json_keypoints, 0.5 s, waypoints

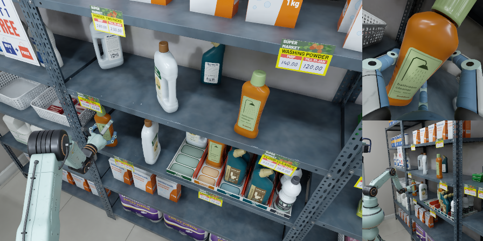R 665 294 135, 99 11 0, 11 -99 -3, 92, tips 0 -57 147, 44 28 147, -44 28 147. Base. Camera -38 -436 1071, 66 30 -69, 41 -91 0
{"arm": {"points": [545.9, 280.7, 134.7, 658.8, 350.0, 136.0, 671.5, 238.9, 133.2], "thumb": [0.0, -56.9, 147.1], "index": [44.3, 28.2, 146.6], "middle": [-44.0, 28.3, 146.6]}, "base": [0.0, 0.0, 0.000]}

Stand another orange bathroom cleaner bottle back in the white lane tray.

{"arm": {"points": [544.4, 281.3, 141.3, 657.8, 343.5, 142.2, 669.2, 247.1, 140.1], "thumb": [0.0, -27.1, 141.7], "index": [36.4, 11.6, 144.7], "middle": [-36.0, 12.3, 144.7]}, "base": [0.5, 0.4, 0.000]}
